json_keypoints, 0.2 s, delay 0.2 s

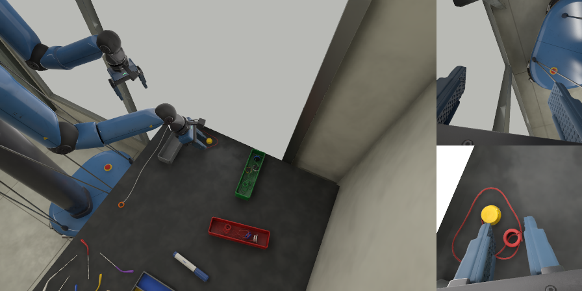R 545 -291 829, 46 -21 -86, -42 -91 0, 35. L 384 -11 948, 5 -5 -100, -99 -9 -5, 94. Camera 340 -829 1750, 24 46 -86, 88 -47 -1
{"right": {"points": [490.1, -265.8, 932.1, 556.7, -266.6, 828.6, 533.7, -316.0, 828.5]}, "left": {"points": [377.2, -5.9, 1068.1, 326.9, -16.5, 945.6, 440.3, -6.4, 951.2]}}

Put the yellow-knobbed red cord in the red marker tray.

{"right": {"points": [490.4, -268.4, 920.3, 557.2, -268.2, 816.9, 534.9, -317.9, 816.8]}, "left": {"points": [377.0, -5.9, 1068.2, 326.7, -16.5, 945.7, 440.1, -6.3, 951.3]}}
